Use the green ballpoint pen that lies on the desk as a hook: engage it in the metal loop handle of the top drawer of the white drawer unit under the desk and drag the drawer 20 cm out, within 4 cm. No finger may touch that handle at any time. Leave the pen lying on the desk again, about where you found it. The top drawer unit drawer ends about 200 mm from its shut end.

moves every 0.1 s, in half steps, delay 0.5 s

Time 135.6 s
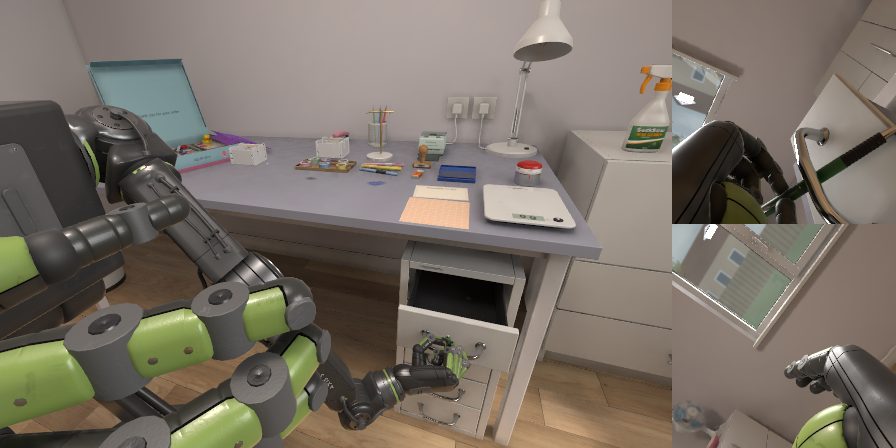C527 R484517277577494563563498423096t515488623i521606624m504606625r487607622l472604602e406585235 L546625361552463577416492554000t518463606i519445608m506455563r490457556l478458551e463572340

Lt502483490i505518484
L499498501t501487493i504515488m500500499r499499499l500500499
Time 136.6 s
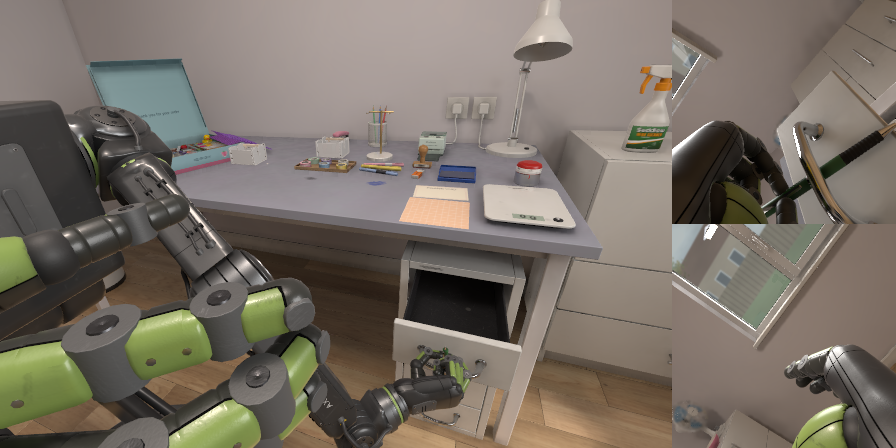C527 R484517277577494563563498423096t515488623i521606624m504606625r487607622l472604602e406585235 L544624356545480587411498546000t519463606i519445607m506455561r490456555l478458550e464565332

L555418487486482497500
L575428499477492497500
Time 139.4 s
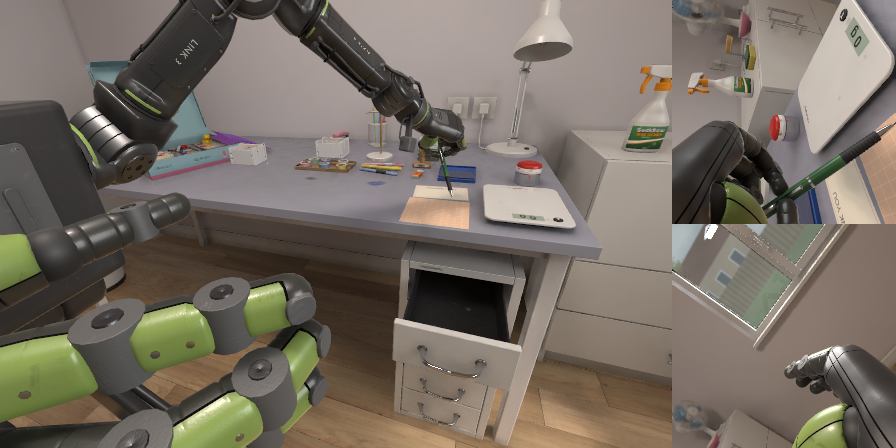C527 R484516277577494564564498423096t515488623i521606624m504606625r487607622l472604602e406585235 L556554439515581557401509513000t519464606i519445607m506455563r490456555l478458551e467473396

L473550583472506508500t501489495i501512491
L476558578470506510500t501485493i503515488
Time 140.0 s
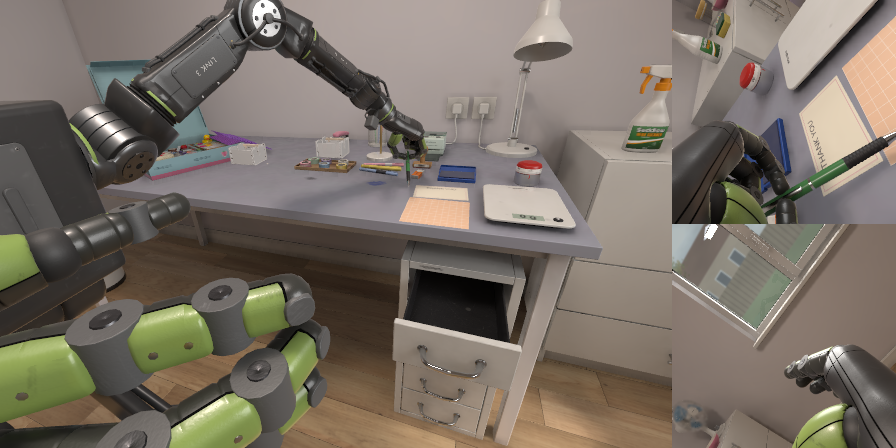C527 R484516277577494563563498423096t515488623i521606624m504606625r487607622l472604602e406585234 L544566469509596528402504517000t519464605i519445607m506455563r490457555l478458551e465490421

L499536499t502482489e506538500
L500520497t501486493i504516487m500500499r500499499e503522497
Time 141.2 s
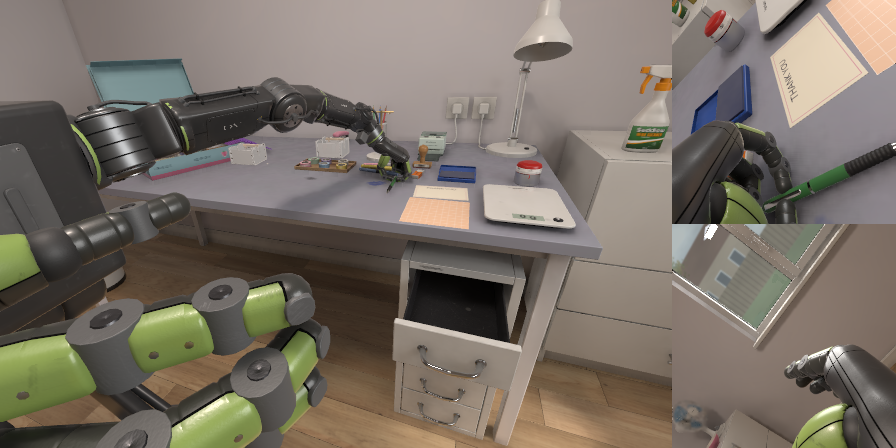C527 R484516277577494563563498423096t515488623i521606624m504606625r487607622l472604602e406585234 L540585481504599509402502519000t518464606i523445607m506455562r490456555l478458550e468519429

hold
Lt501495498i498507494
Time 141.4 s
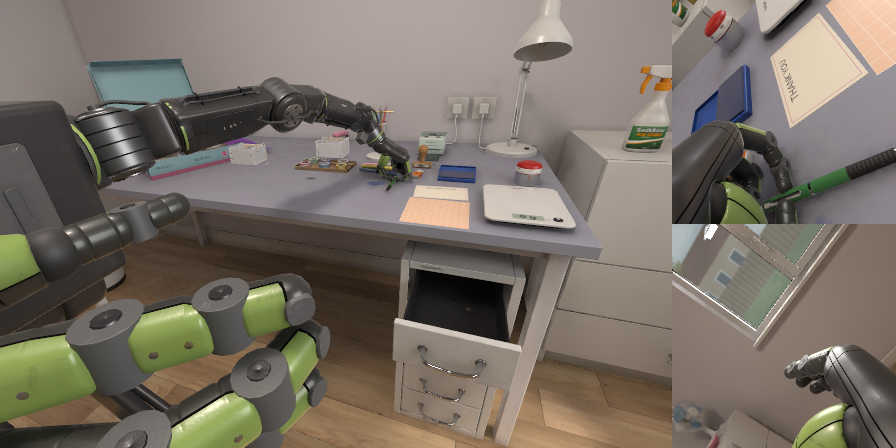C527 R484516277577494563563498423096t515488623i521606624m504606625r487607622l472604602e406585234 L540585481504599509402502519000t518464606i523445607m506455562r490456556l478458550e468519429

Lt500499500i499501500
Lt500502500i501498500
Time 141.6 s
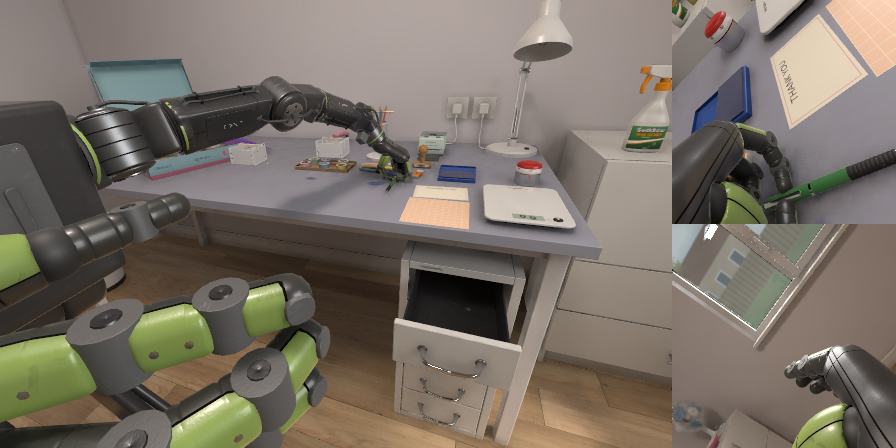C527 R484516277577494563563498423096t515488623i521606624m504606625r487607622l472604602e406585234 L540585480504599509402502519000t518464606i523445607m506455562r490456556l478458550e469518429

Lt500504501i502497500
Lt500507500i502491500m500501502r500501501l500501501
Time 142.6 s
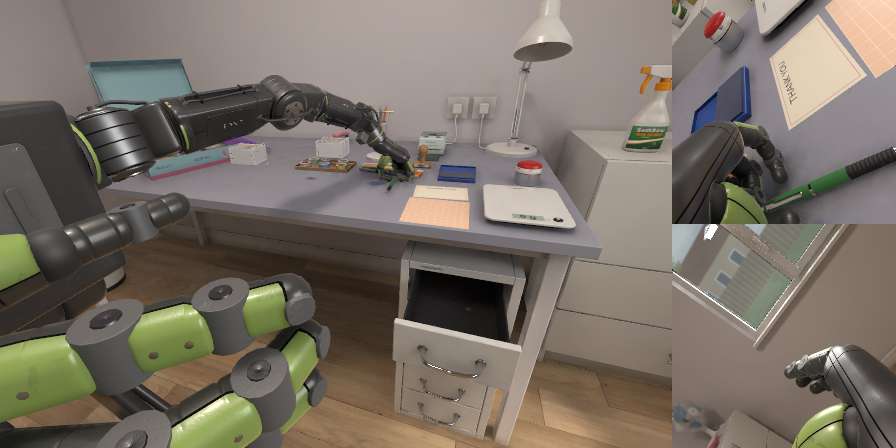C527 R484516277577494563563498423096t515488623i521606624m504606625r487607622l472604602e406585234 L540585481504599510402502519012t518472607i521434608m506457570r490458560l478460554e468518429

L487432487514500486500t499505501i499495501l500501501
L480428480518500482500
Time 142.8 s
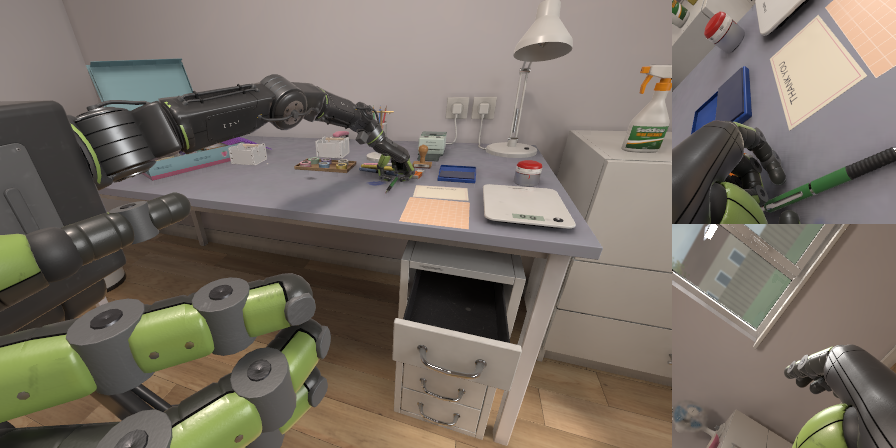C527 R484516277577494563563498423096t515488623i521606624m504606625r487607622l472604602e406585234 L540583481504599510402502519013t517473606i519433608m506457573r490460564l479460557e468517429

L472424472523500480500
L466428466523500480500
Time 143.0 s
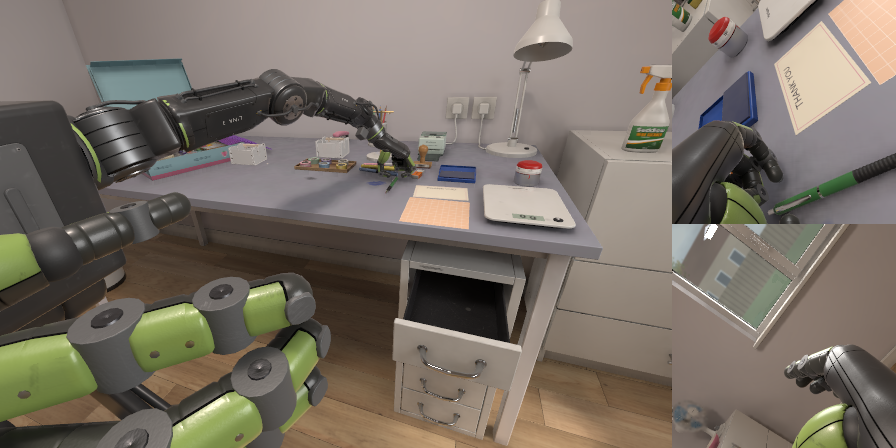C527 R484516277577494563563498423096t515488623i521606624m504606625r487607622l472604602e406585234 L540579480505599511402502520024t516481607i517426608m506457573r490460565l478460558e469512427

L468440467520500483500
L473458473514500489500e466444480
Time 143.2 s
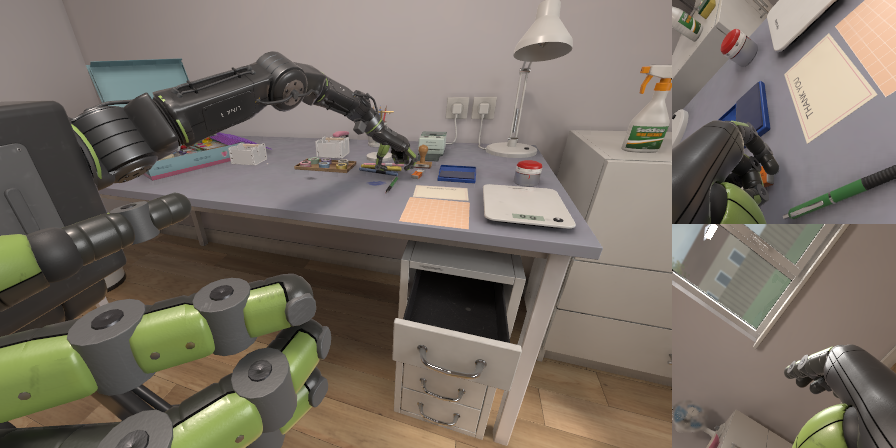C527 R485517277577494563563498423096t515488623i521606624m504606625r487607622l472604602e406585234 L540572479510598516402507520032t515485608i516421609m506457574r490460566l478461559e469502423

L484478484e489474483
hold
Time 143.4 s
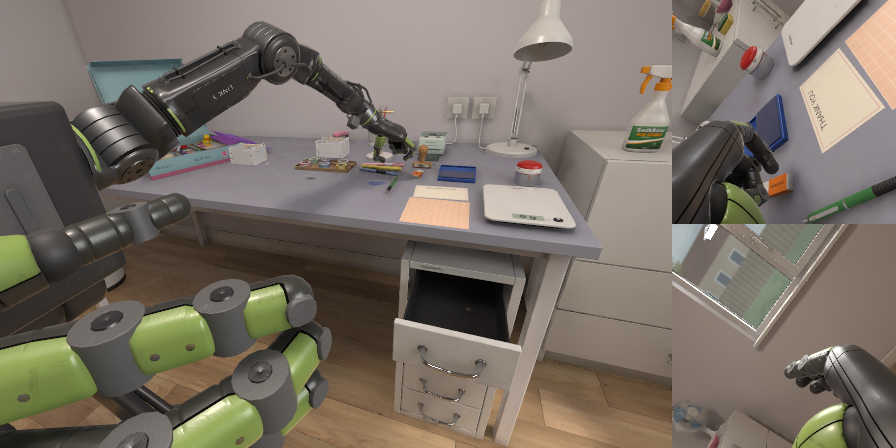C527 R484516277577494563563498423096t515488623i521606624m504606625r487607622l472604602e406585234 L537564477518595524403513521032t516485608i516421609m506457574r490460566l478461559e465488419

L500500497
hold
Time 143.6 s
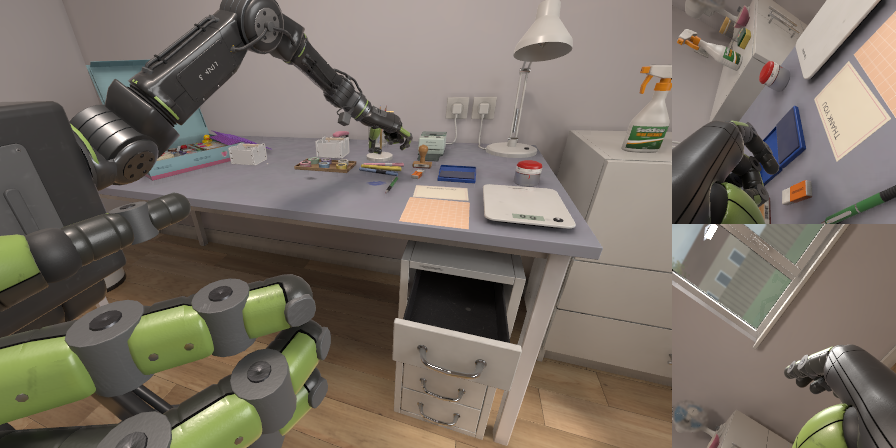C527 R484516277577494563563498423096t515488623i521606624m504606625r487607622l472604602e406585234 L534557474525591532404519522032t516485608i516421609m506457574r490460566l478461559e459478417

hold
hold
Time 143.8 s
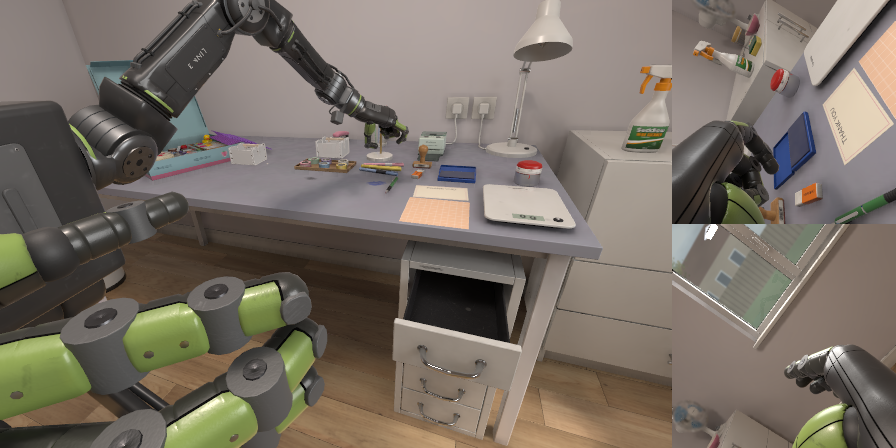C527 R484516277577494563563498423096t515488623i521606624m504606625r487607622l472604602e406585234 L532554472527590535405520522032t516485608i516421609m506457574r490460566l478461559e457474415

hold
L499498499501500499500
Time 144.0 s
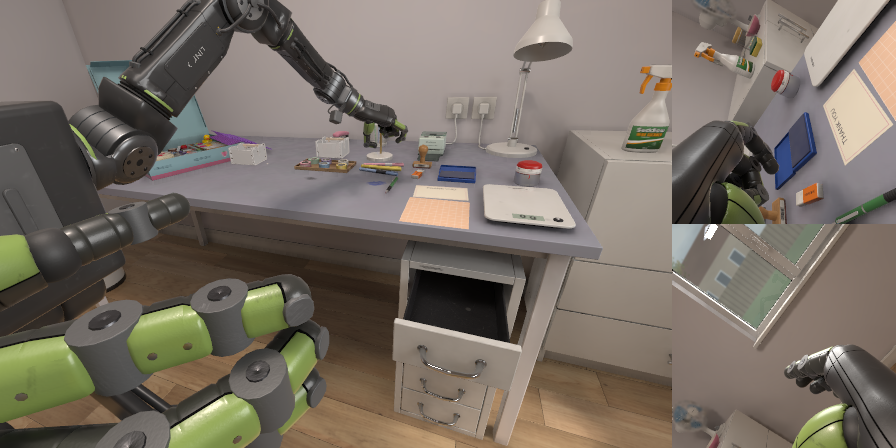C527 R484516277577494563563498423096t515488623i521606624m504606625r487607622l472604602e406585234 L532554472527590534405520522032t516485608i516421609m506457574r490460566l478461559e457475415

hold
hold
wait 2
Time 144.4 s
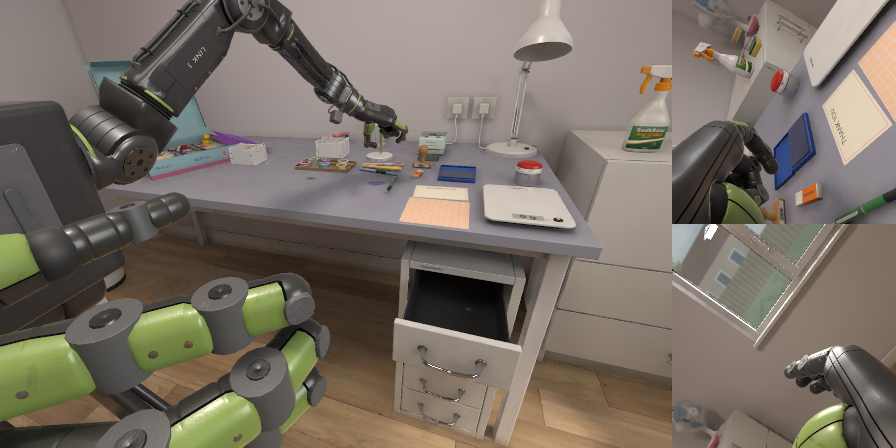C527 R484516277577494563563498423096t515488623i521606624m504606625r487607622l472604602e406585234 L532554472527590534405520522032t516485608i516421609m506457574r490460566l478461559e457474415

hold
hold
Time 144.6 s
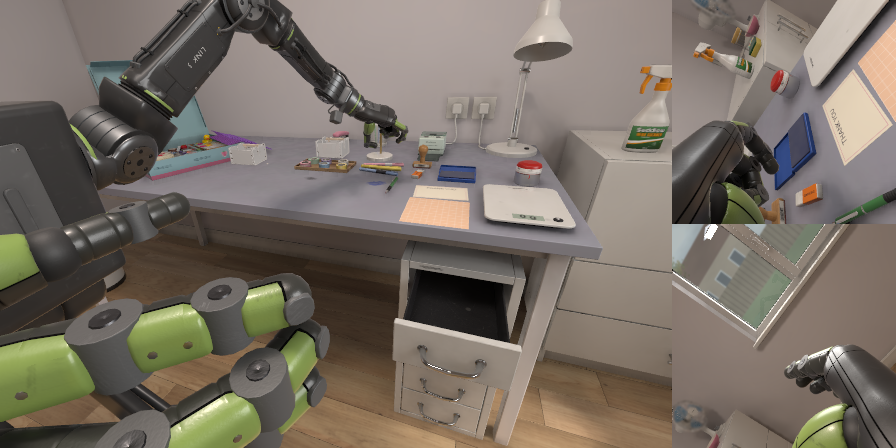C527 R484516277577494563563498423096t515488623i521606624m504606625r487607622l472604602e406585234 L532554472527590535405520522032t516485608i516421609m506457574r490460566l478461559e457474415

hold
hold
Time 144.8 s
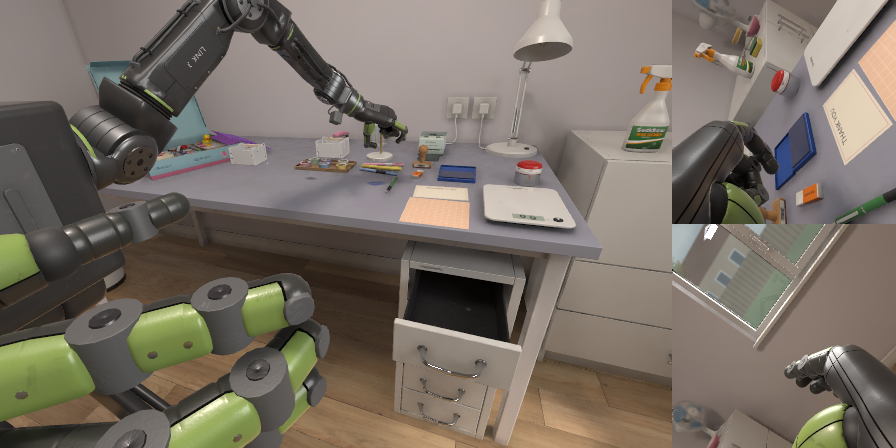C527 R484516277577494563563498423096t515488623i521606624m504606625r487607622l472604602e406585234 L532554472527590535405520522032t516485608i516421609m506457574r490460566l478461559e457474415

hold
hold
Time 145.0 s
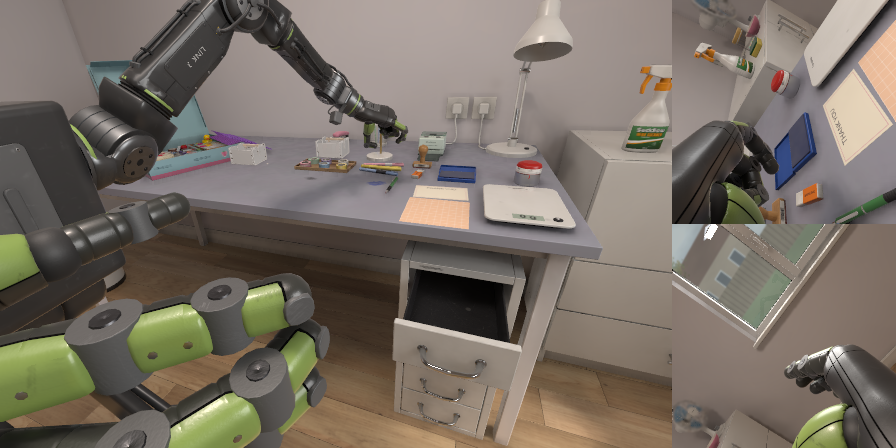C527 R484516277577494563563498423096t515488623i521606624m504606625r487607622l472604602e406585234 L532554472527590535405520522032t516485608i516421609m506457574r490460566l478461559e457474415

hold
hold
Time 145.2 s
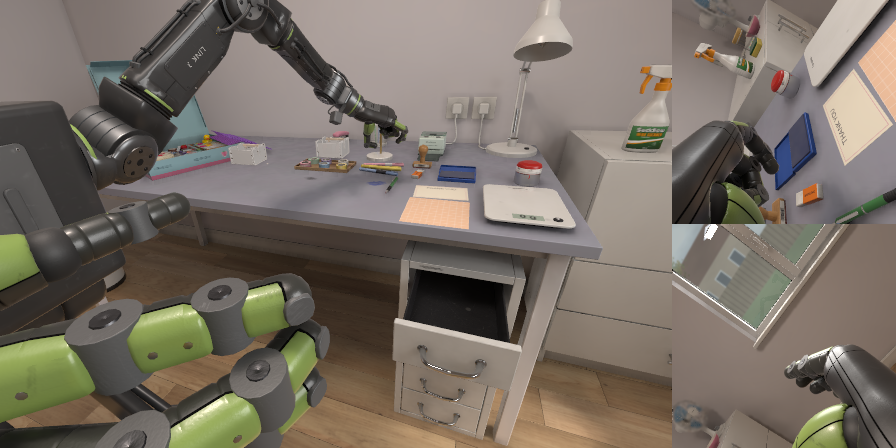C527 R484516277577494563563498423096t515488623i521606624m504606625r487607622l472604602e406585234 L532554472527590535405520522032t516485608i516421609m506457574r490460566l478461559e457474415

hold
hold
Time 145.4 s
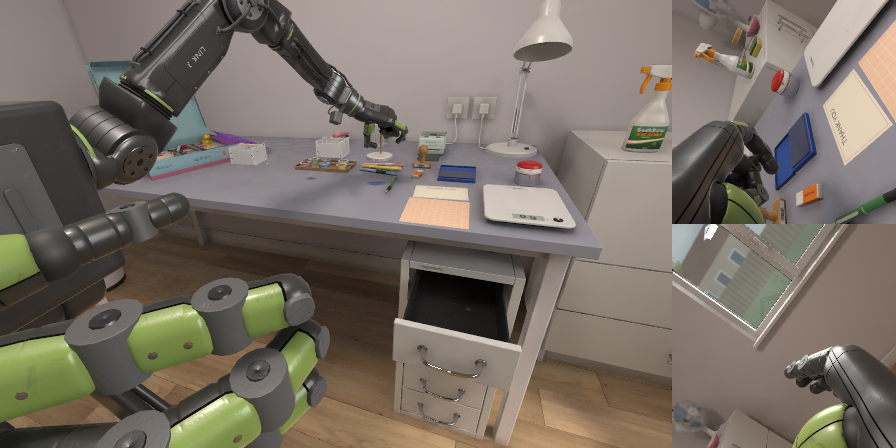C527 R484516277577494563563498423096t515488623i521606624m504606625r487607622l472604602e406585234 L532554472527590535405520522032t516485608i516421609m506457574r490460566l478461559e457474415

done
